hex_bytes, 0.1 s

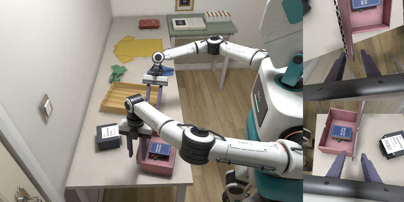R -21 817 875, -13 79 -60, -98 -1 21, 43. L -87 806 570, -3 98 -17, 98 0 -21, 44. Base. Camera 988, -2 66 75, 100 3 0

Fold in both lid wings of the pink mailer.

800800800800800800F9B800800800800800800F74800800800
